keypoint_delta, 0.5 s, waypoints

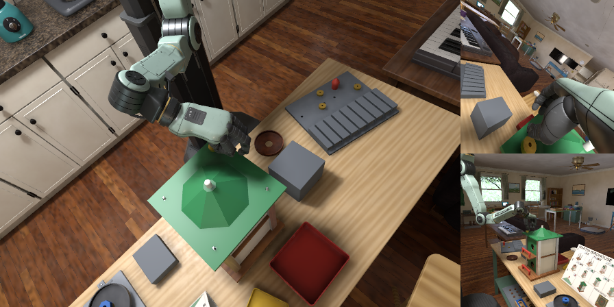R -99 566 363, 25 97 -6, 93 -25 -27, 31, tips 21 34 148, 31 83 150, 8 84 150, -13 48 80. Base. Camera 915, -15 85 51, 98 18 0

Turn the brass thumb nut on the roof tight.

R469501491495503501508499497t498493500i500500500m500500500r500500500 B500500500
